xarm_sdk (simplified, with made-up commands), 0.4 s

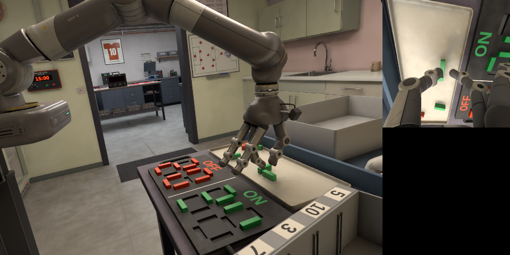R 711 -186 64, -4 -1 -100, -98 -20 4, 14, tips 0 -20 175, 30 120 162, 0 17 177, -30 121 161. Camera 398 -765 337, 19 95 -24, 97 -22 -11
arm.set_servo_cartesian([711.1, -186.0, 64.4, 177.4, -0.3, -78.6])
arm.set_gripper_position(77)
arm.move_thumb(0.0, -19.8, 175.4)
arm.move_index(30.3, 119.6, 161.6)
arm.move_middle(0.0, 17.4, 177.2)
arm.move_ring(-30.3, 120.6, 160.6)

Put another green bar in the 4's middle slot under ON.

arm.set_servo_cartesian([718.7, -181.0, 53.7, 177.9, 0.0, -78.5])
arm.set_gripper_position(88)
arm.move_thumb(0.0, -20.8, 176.4)
arm.move_index(30.3, 125.2, 156.2)
arm.move_middle(0.0, 18.4, 178.1)
arm.move_ring(-30.3, 125.6, 156.7)
